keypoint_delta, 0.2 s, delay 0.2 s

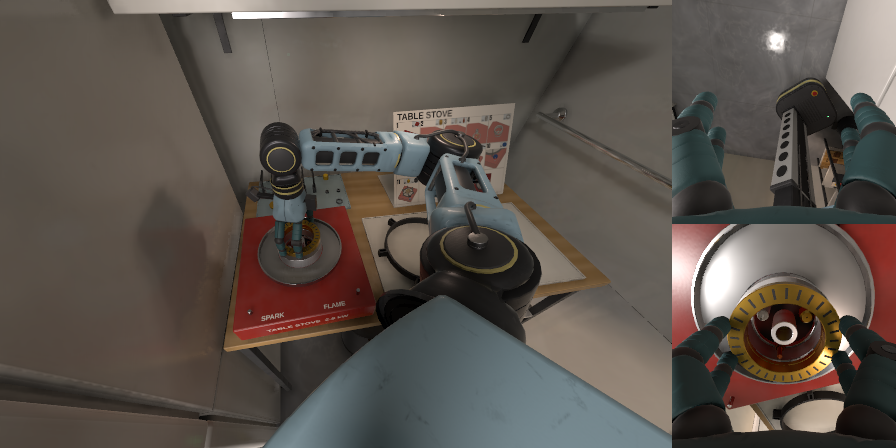R -91 415 348, 0 100 0, 16 0 99, 92, tips 19 -54 131, 19 55 132, -19 55 132, -19 -54 132. L -376 263 -363, -1 100 -8, -28 8 96, 112, tips 19 66 131, 19 -66 131, -19 -66 131, -19 66 131. Base. Head -50 47. Camera 1396, 0 74 68, 100 0 0

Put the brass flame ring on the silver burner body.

R500512499503500515498500486t500516501i501473501m501472501r501526501 L500500500500500500500500500 B500500500
